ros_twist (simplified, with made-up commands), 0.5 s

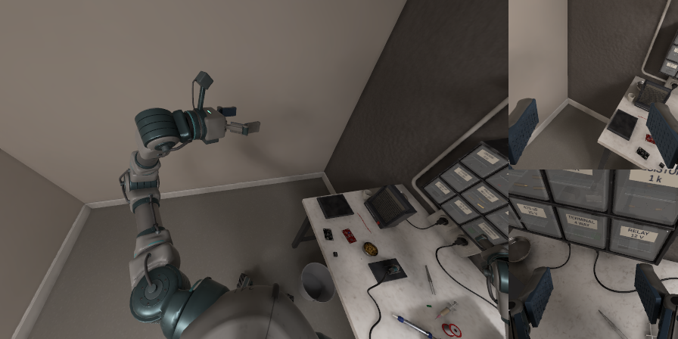R 483 -628 340, 67 -55 -50, -64 -77 -1, 76. L 438 193 644, 82 -51 -26, -51 -86 7, 96. Base. Camera 68 26 905, 60 24 -76, 36 -93 0

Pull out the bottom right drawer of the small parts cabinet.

right_twist: {linear: {x: 0.020, y: -0.101, z: -0.042}, angular: {x: 0.06, y: 0.03, z: -0.59}}
right_gripper: {position: 0.076}
left_twist: {linear: {x: 0.000, y: -0.001, z: 0.000}, angular: {x: 0.00, y: 0.00, z: 0.00}}
left_gripper: {position: 0.096}
cmd_vel: {linear: {x: 0.000, y: 0.000}, angular: {z: 0.000}}
